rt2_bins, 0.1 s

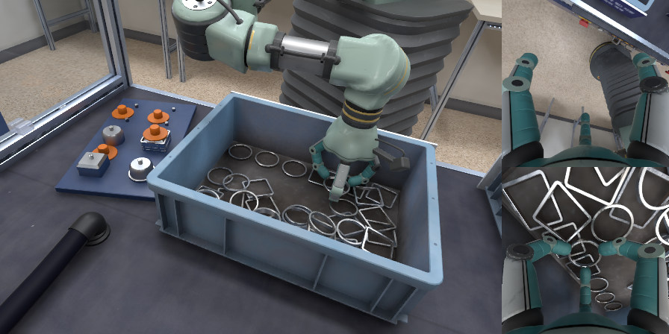R 332 -407 21, 0 -1 -100, -40 -91 1, 44, tips 0 -31 132, 25 14 132, -26 15 132. L 481 108 377, 0 0 -100, 0 -100 0, 142, tips 0 82 147, 71 -41 147, -71 -41 147. Base. Camera 596 -815 443, -60 46 -65, 55 83 7

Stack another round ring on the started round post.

0 128 128 131 128 128 128 202 128 129 128 127 127 128 129 127 128 128 128 128 128 128 128 0 128 128 128 128 128 128 128 128 128 128 128 128
